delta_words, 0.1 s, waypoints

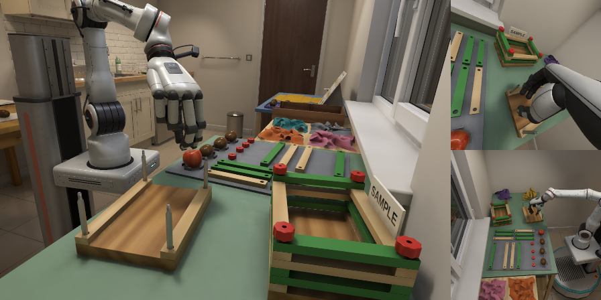R -94 197 652, 0 100 0, 54 0 -84, 29, tips 21 41 176, 34 92 178, 9 92 178, -14 57 94, -30 56 85. Base. Camera 347, 1 32 95, 100 -4 0

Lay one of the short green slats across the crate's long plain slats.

R right 41 down 7 away 37 cw 13 close 1t500500500i500500500m500500500r500501499l501500499 B500500500
